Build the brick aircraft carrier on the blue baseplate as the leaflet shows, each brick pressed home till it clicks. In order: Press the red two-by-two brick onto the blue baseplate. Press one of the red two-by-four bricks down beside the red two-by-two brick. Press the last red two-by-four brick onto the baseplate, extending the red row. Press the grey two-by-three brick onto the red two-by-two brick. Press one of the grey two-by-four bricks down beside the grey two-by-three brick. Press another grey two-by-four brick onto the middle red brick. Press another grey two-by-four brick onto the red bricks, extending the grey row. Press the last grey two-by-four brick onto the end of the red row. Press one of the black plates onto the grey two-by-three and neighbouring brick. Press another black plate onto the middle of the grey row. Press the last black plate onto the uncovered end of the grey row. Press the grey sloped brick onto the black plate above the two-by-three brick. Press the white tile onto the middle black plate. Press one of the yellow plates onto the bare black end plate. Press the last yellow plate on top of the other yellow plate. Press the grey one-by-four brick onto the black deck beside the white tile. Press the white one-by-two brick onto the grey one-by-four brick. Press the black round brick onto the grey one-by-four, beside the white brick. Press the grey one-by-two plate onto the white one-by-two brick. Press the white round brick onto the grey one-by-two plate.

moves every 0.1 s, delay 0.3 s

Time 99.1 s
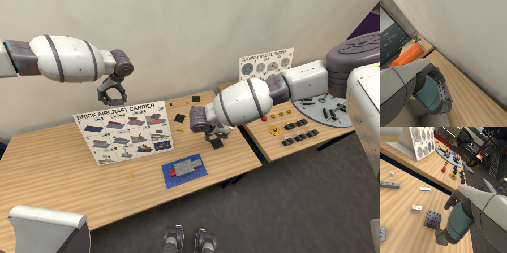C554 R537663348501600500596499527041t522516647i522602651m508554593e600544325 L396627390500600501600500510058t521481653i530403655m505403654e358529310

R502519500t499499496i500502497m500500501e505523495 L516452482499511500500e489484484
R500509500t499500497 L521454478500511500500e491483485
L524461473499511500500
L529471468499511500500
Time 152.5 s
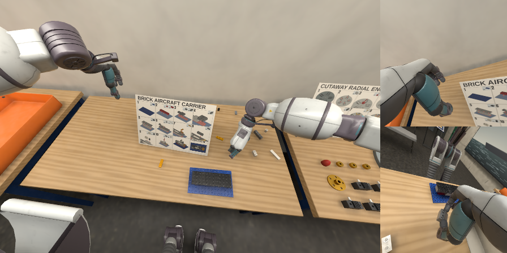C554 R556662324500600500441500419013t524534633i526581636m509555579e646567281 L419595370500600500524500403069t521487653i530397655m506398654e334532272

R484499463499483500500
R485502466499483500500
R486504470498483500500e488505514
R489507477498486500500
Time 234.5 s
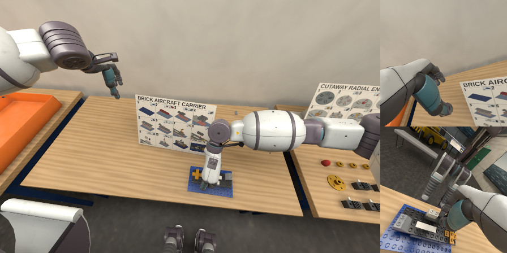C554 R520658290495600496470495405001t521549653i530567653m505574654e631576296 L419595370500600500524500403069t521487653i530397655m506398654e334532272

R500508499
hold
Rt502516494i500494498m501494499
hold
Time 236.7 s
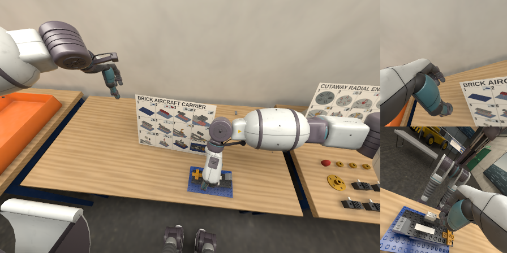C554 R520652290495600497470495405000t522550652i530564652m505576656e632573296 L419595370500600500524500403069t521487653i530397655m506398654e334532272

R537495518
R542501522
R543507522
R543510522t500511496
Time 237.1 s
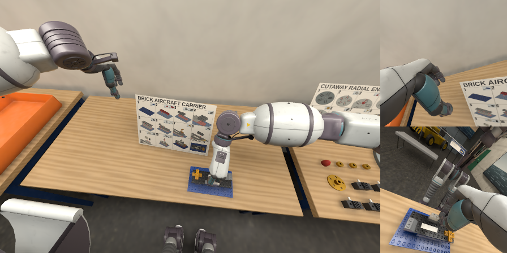C554 R531647295495600497470495405000t522550652i530564652m505576656e639567291 L419595370500600500524500403069t521487653i530397655m506398654e334532272

R542513522
R541516522
R540520521e508497489
R538524519t501512496m501488494e505499492
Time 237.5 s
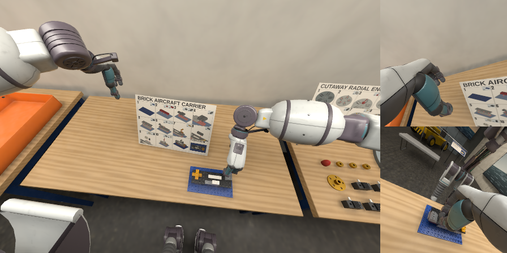C554 R549651304494600496470495405000t521550652i530564652m505576656e647565281 L419595370500600500524500403069t521487653i530397655m506398654e334532272

R534529517
R528532514
R519532510
R511529506
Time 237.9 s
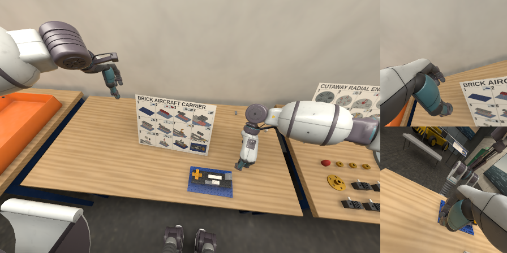C554 R565661313494600496470494405000t521550652i530563652m505575655e650565277 L419595370500600500524500403069t521487653i530397655m506398654e334532272

R505523502
R501516501
R499509500
Rt500509497i500498499m501491496
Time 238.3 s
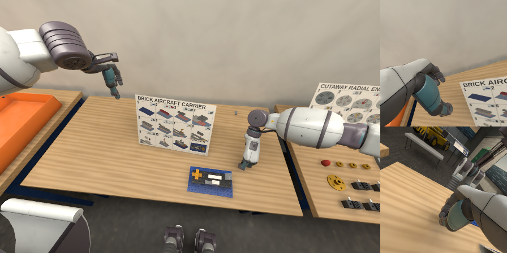C554 R571673316494600496470494405000t521550652i530563652m505575655e648570277 L419595370500600500524500403069t521487653i530397655m506398654e334532272

Rt500503499i500499500m500497499
R500500500t500499500i500501500m500501500
hold
Rt500499500i500502500
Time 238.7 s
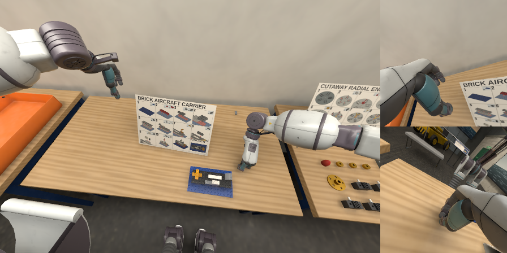C554 R571676316495600496470495405000t521550652i530564652m505576655e647571278 L419595370500600500524500403069t521487653i530397655m506398654e334532272

Rm500500499
Rt501497500i500504500m500502499
Rt501492500i500511501m501505499
Rt500490501i500517502m501506499
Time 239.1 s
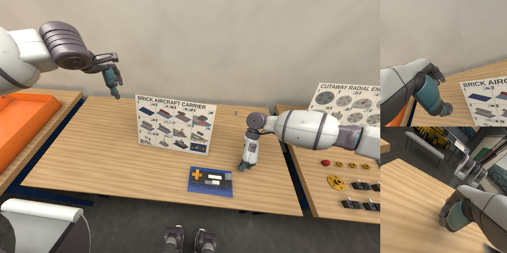C554 R571676316495600496470495405003t521548652i530564652m504578656e647571278 L419595370500600500524500403069t521487653i530397655m506398654e334532272

Rt500491501i500518503m502505499
Ri500513502m502501499
Rt500497500i500502501m501498500
Ri500497500m500496500
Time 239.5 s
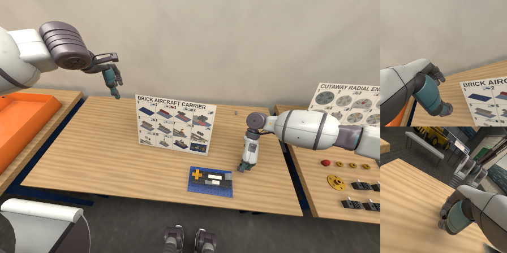C554 R571676316495600496470495405023t521539653i530580654m505585654e647571278 L419595370500600500524500403069t521487653i530397655m506398654e334532272

Rm499496500
hold
Ri500499500m500498500
hold
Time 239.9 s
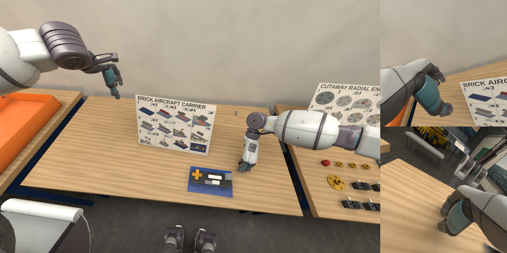C554 R571676316495600496470495405025t521536653i530581655m506582654e648571278 L419595370500600500524500403069t521487653i530397655m506398654e334532272

R498500499
R497499499
R498494499
R499489500
R499485500501500499500
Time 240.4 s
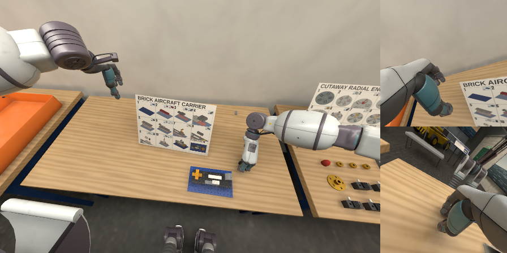C554 R570676316495600496470495405024t521536653i530580655m506580654e647571278 L419595370500600500524500403069t521487653i530397655m506398654e334532272

R497485501501500498500t500501500i500499500m500499500
R494490502502500497500t500502500i500498500
R492497502503499496500t501508498i500495499m500498499e496495509
R495500502t500501500i500499500m499500500
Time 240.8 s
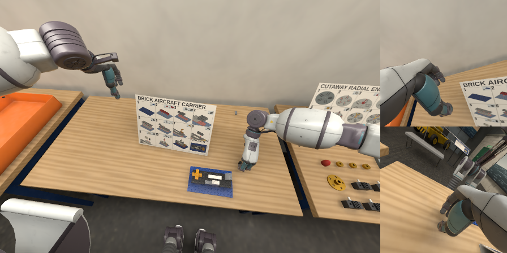C554 R570670316496600498470497405024t521536653i530580655m506580654e648569277 L419595370500600500524500403069t521487653i530397655m506398654e334532272

Rm500500501
Rm500500501
hold
hold
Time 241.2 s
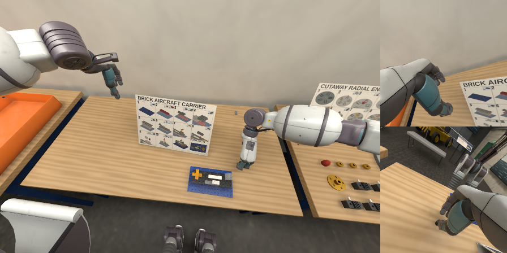C554 R568669317500600500470500404019t521539653i530578654m505579654e648567280 L419595370500600500524500403069t521487653i530397655m506398654e334532271

hold
R499500503
R498500505500500499500
R498500506
R499501504
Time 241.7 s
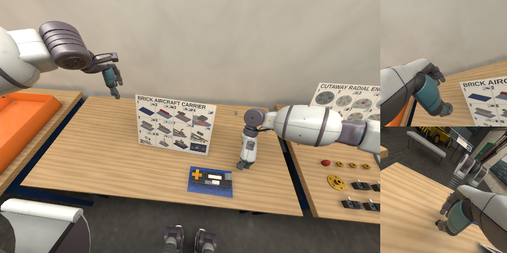C554 R568669317500600500470500405020t521538653i530578654m506579655e647567280 L419595370500600500524500403069t521487653i530397655m506398654e334532272

R500500502
R500500501
hold
hold
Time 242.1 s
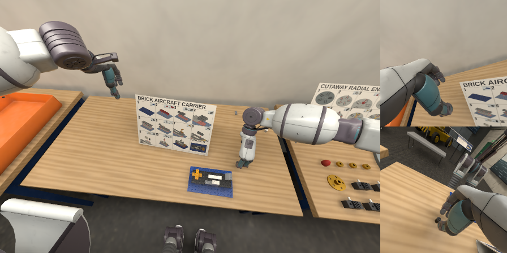C554 R567669319501600500470500405020t521538653i530578654m506579655e646568281 L419595370500600500524500403069t521487653i530397655m506398654e334532272

R504503497
R507506496500501500500
R505511497
R502514499t500502500i500499500m500498500
R500513499t500505500i500495500m500494500
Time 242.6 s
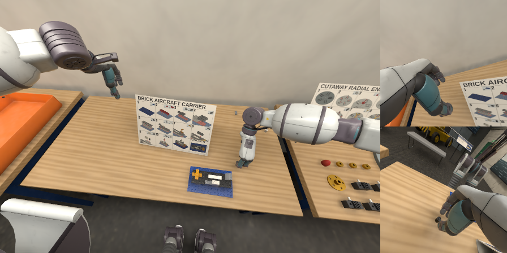C554 R568670318501600500470500405020t521538653i530578654m506579655e647568280 L419595370500600500524500403069t521487653i530397655m506398654e334532272

R500508500
Rt500504500i500495500m500494500
R500501500t500504500i500495500m500494500
Rt500504500i500495500m500494500
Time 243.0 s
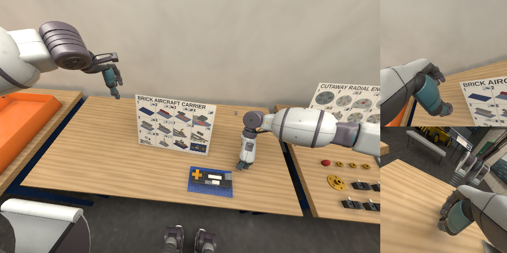C554 R569675318501600500469500405015t521541653i530576655m506575655e646570280 L419595370500600500524500403069t521487653i530397655m506398654e334532272

Rt500499500i500495500m500499499
Rt500503499i500498499m500498499
Rt501510497i500495498m500496498
Rt501515496i500494497m500495498
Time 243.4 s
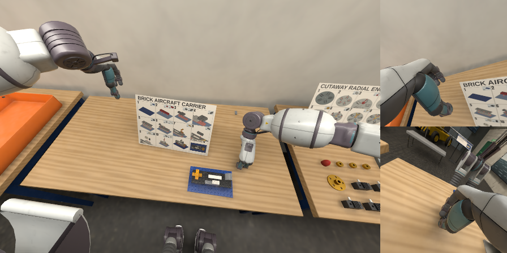C554 R569676318501600500469500405007t522543654i530571655m506570656e646570280 L419595370500600500524500403069t521487653i530397655m506398654e334532272

Rt501513496
R500499500i499493498m501494498
R499492500
R498483499
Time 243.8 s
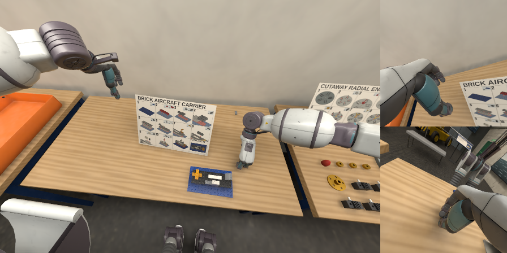C554 R569676318501600500469500405004t522545653i530569654m505570655e646570280 L419595370500600500524500403069t521487653i530397655m506398654e334532272

R493474496500500501500m501493497
R486468492
R478466487499499501500
R470467483t500513496i500493497e499490507
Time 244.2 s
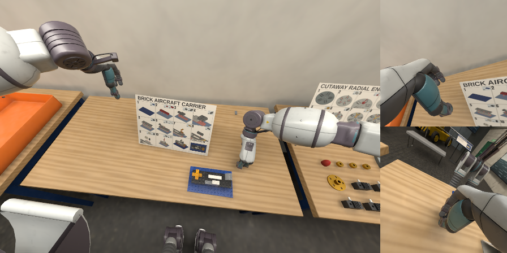C554 R569671317501600500470501405003t522545653i530569654m506570655e647568279 L419595370500600500524500403069t521487653i530397655m506398654e334532271

R465471481498500501500t500515495i500492496m500492496e496493510
R462475479498500502500t500516494i500491496e493497511
R461479478
R459483476498500502500m501492496
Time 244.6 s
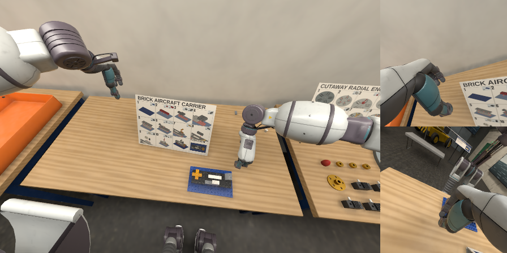C554 R558656311499600500470500405003t522545653i530568654m506570655e647564281 L419595370500600500524500403069t521487653i530397655m506398654e334532272

R458488475t501515495i499494498
R458492476
R458498477499500502500t500512497i499495499
R461504478498500502500t500513496i499494498m501490496e479513519
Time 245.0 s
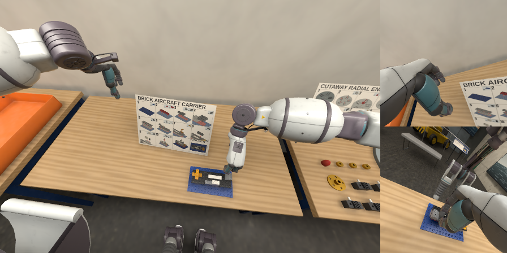C554 R541648301497600498470497405001t522547652i531566653m505570655e642565288 L419595370500600500524500403069t521487653i530397655m506398654e334532272

R469513483t500514495i499493497m501490495
R479519488499500502500
R490520493
R498516498
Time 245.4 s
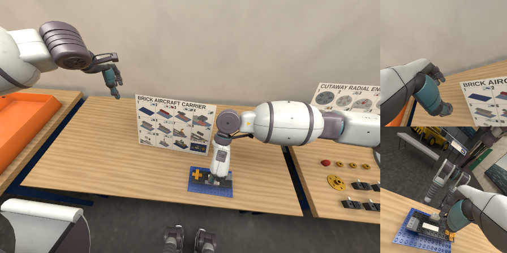C554 R524648291496600497471496404001t522547653i530567654m505570655e633571296 L419595370500600500524500403069t521487653i530397655m506398654e334532272

R500509500t500512496i499495499m502491496
Rt500509497i499497499m502492496
hold
R500500500m501493497
